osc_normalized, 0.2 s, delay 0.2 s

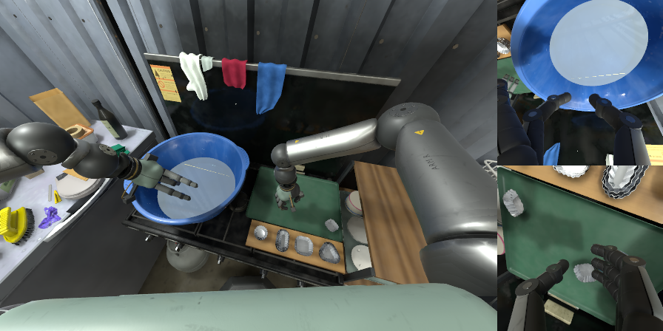R 477 -200 796, 2 -26 -96, -11 96 -26, 34, tips 0 -27 145, 23 25 147, 0 25 147, -23 25 146. L 475 253 1005, 42 -28 -87, 57 82 1, 27, tips 0 23 145, 23 -102 129, 0 -21 146, -23 -103 129. Base. Head -2 50. Camera 132 -1 1476, 64 -2 -77, -3 -100 0

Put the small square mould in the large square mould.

[0.092, 0.064, 0.009, 0.007, -0.007, 0.130, 0.45, 0.000, 0.000, 0.000, 0.000, 0.000, 0.000, 0.000, 0.000, 0.000, 0.000, 0.000, 0.000, 0.000, 0.000, 0.000, 0.000, 0.000, 0.000, 0.57, 0.000, 0.000, 0.000, 0.000, 0.000, 0.000, 0.000, 0.000, 0.000, 0.000, 0.000, 0.000, 0.000, 0.000, 0.000, 0.000, 0.000]
